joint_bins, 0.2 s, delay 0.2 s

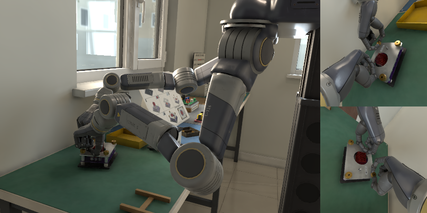R joints -10 66 -58 32 80 -60 -53, 584 126 43, 0 0 -100, 16 99 0, 0, tips 12 36 106, 25 57 108, 7 45 70, -10 42 62, -22 40 56. L joints 68 36 -81 98 36 -58 0, 522 213 38, 11 -4 -99, -94 33 -12, 0, tips 17 -41 104, 20 -51 106, 7 -45 63, -10 -43 56, -22 -42 51. Torso joints 537. Base. Camera 6 882 386, 38 -90 -21, -92 -40 5

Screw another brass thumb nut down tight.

128 128 128 128 128 128 128 0 129 128 127 128 128 128 128 128 128 128 128 128 128 128 128 128 128 128 128 128 128 128 0 128 128 128 128 128 128 128 128 128 128 128 128 128 128 128 128 128 128 128
